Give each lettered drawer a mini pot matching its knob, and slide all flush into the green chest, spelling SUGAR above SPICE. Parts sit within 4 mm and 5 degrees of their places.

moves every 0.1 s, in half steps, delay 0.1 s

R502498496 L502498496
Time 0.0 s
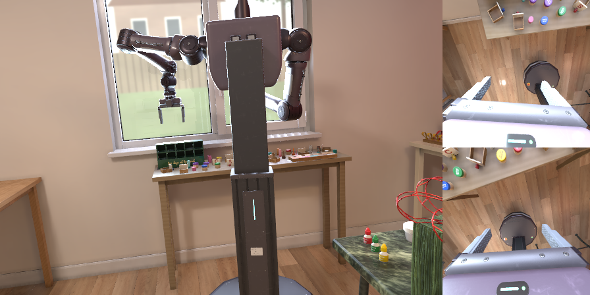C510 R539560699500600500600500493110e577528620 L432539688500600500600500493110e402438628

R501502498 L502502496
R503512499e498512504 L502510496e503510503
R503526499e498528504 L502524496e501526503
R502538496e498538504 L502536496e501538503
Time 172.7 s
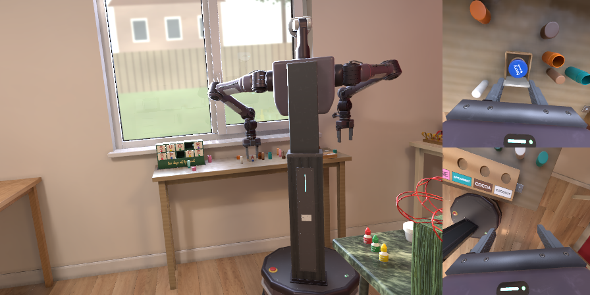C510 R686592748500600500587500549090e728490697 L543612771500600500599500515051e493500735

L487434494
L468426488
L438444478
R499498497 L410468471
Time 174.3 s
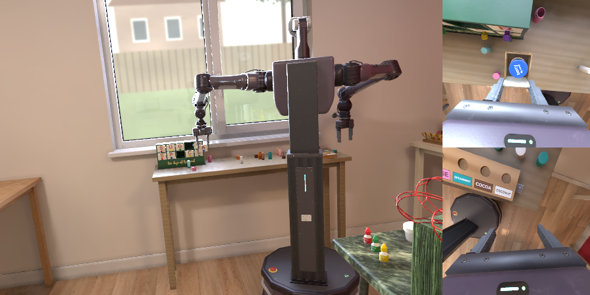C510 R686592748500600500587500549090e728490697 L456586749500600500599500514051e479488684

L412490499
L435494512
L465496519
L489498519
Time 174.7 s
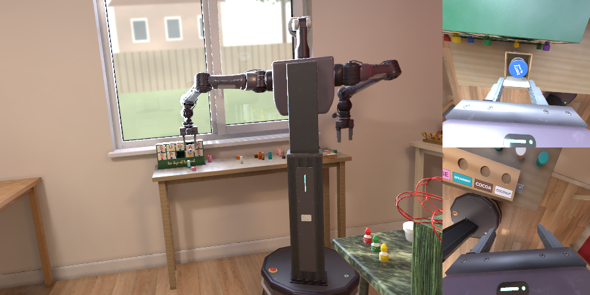C510 R686592748500600500587500549090e728491697 L444585751500600500599500514051e478488691

L500498509
hold
hold
L501498498
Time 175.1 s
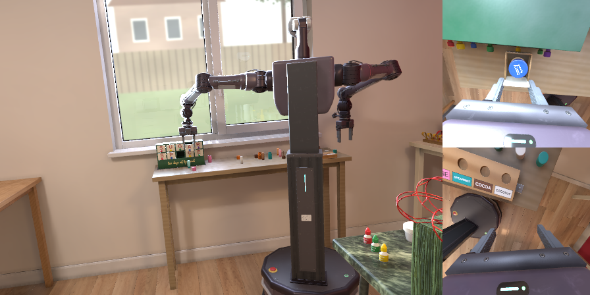C510 R686592748500600500587500549090e729491696 L444585752500600500599500514051e478489692

hold
L503498499
hold
hold
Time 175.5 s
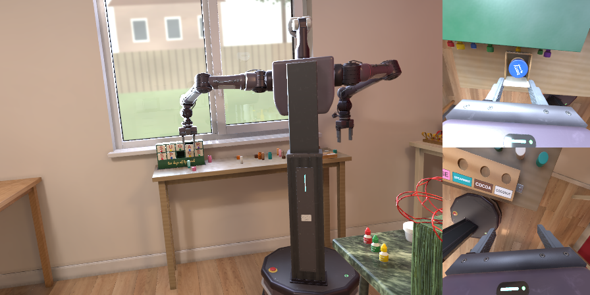C510 R686592748500600500587500549090e729491697 L444585753500600500599500514051e478489693

hold
hold
L500498504
L499498513
L498498528
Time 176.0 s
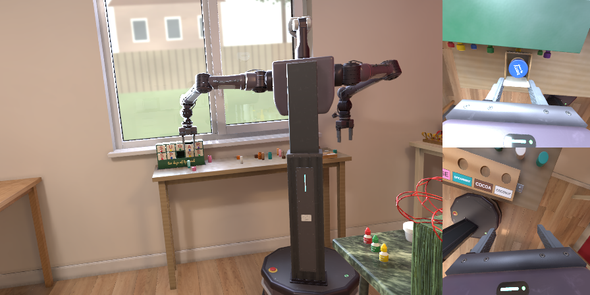C510 R686592748500600500587500549090e729491697 L444585754500600500599500514051e478489694

L495498540
L493498548
L495500548
L496500538
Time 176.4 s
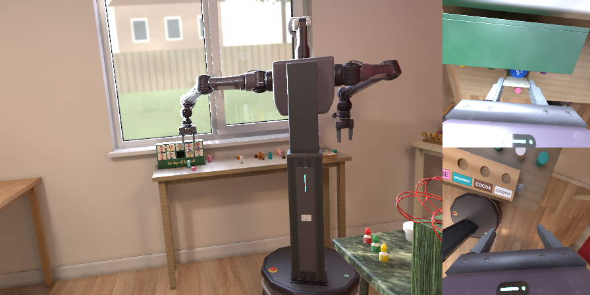C510 R686592748500600500587500549090e728491697 L442586765500600500599500514051e479491705

L498498523500500500510
L500498509500500500507
L502498501
hold
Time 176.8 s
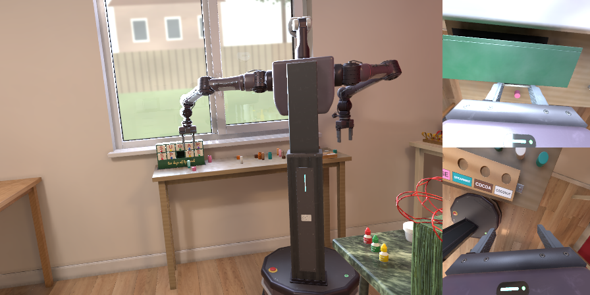C510 R686592748500600500587500549090e729491696 L442586768500600499599500514061e480492710

L502498496502500501500
L501498483508500502500
L504496473513500501500
L504494478511500501500
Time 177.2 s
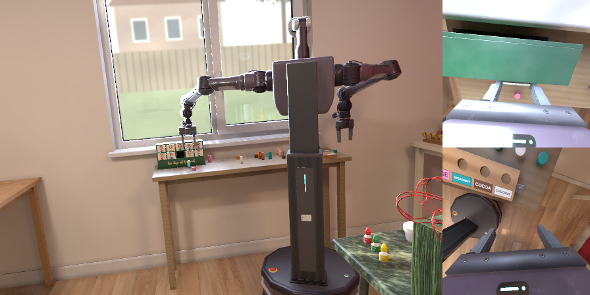C510 R686592748500600500587500550090e729491696 L442586765499600505599500514058e479490702

L503496488
hold
hold
hold
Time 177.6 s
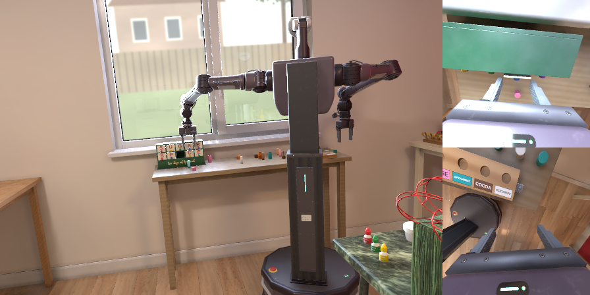C510 R686592748500600500587500549090e728491697 L442586765499600506599500513058e479490700

L502498496502500501482
hold
hold
hold
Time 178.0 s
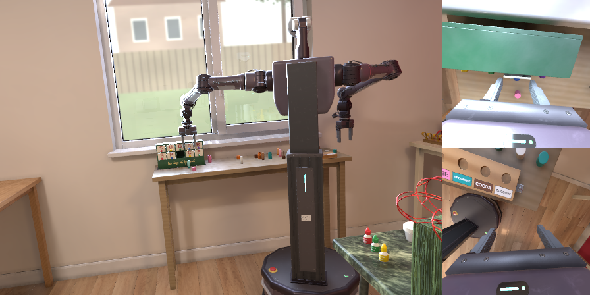C510 R686592748500600500587500549090e729491696 L442586764499600507599500514043e479490699

hold
hold
L501498498
L499496511
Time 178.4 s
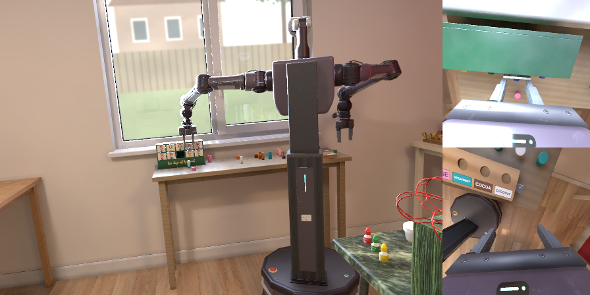C510 R686592748500600500587500549090e729491697 L442586764499600507599500514040e479490699

L499496522
L500498520
L499500513
L500498504
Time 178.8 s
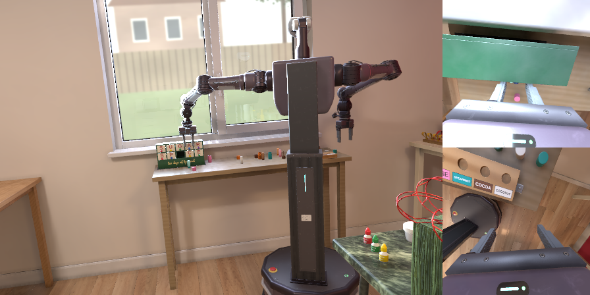C510 R686592748500600500587500549090e729491697 L442586769499600507599500513040e479491704

hold
L501496498500500500500
L501498498
hold
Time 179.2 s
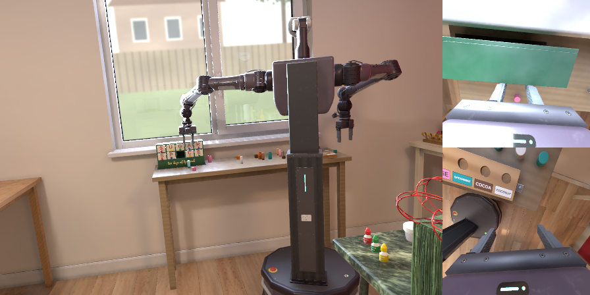C510 R686592748500600500587500549090e729491696 L442585769499600507599500514040e479491705

L503498495
L505498480
L509498462500500500519
L516498441e495494445
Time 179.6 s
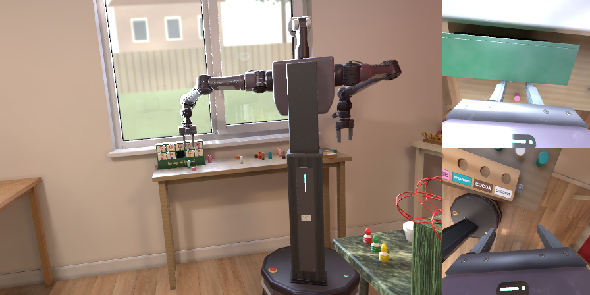C510 R686592748500600500587500549090e729491696 L443586764499600506599500514040e479490700

L531498433500504500500e495494425
L559496454500518500500
L585496482500534500500
L608498506498548499500
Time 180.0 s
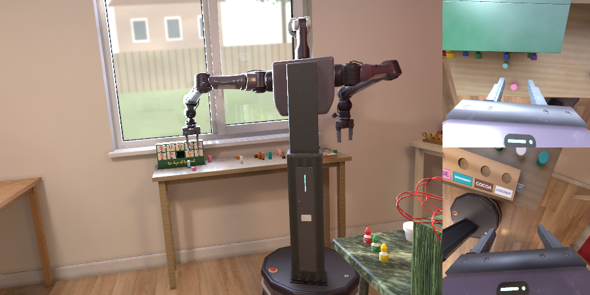C510 R686592748500600500587500549090e729491696 L455585756500600507600501500059e479488687

L620500516498558499500
L625500520498560499500
L623498524498558499500e497508525
L624498527500560500500
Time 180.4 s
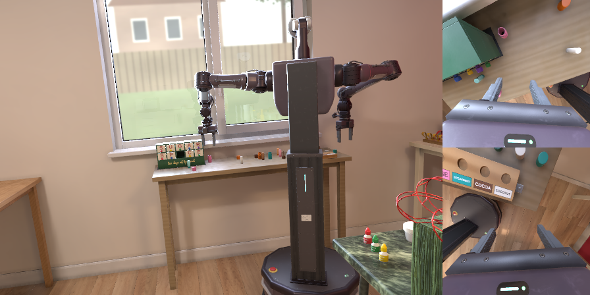C510 R686592748500600500587500549090e729491697 L482586761502600505590500456059e478488689

L621498529500560500500
L621498529498560499500
L624498533498560499500
L622498532499558502500
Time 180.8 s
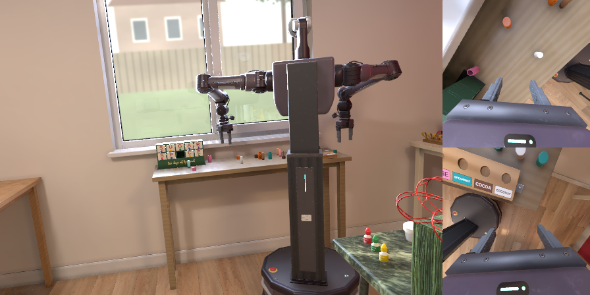C510 R686592748500600500587500549090e729491697 L509585768504600503560500420059e479490703

L621498529499558502500
L623498530500560500500
L623498530500560500500e542524605
L621498529499558502500e552518606
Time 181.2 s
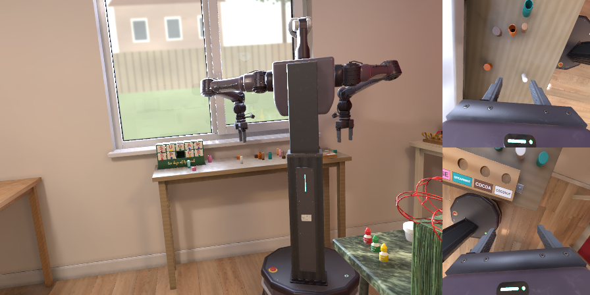C510 R686592748500600500587500549090e729491696 L536586775504600500518500402059e486496724

L622498532502558501500e566516605
L622502532502560501500e576514601
L623506530500560500500e587498598
L621514529500558500500e600488593
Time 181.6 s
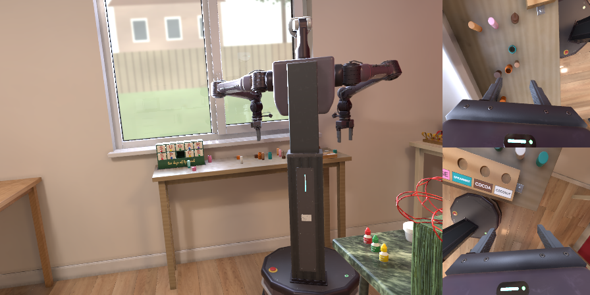C510 R686592748500600500587500549090e729491696 L564587783503600499472500404059e502498746

L620522531502558501500e608498581
L620528531502560501500e616510569
L623530530502560501500
L621530529502558501500
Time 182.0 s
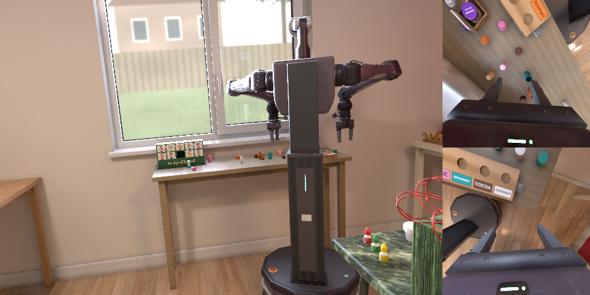C510 R686592748500600500587500549090e729491696 L594594791500600498428499431059e527499762

L621530529503560499500
L620532531503560499500
L616530530503558499500
L599526524503550499500
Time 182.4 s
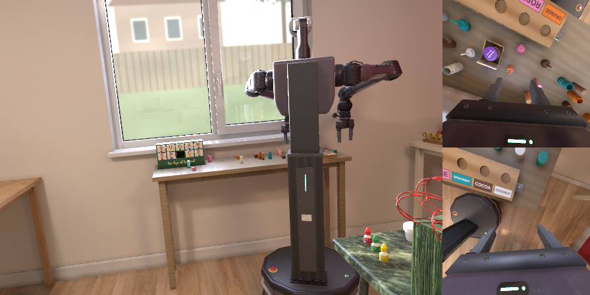C510 R686592748500600500587500549090e729491696 L620601798500600499405500469059e557502766

L576522517503538499500
L548514511503522499500
L526506505
hold
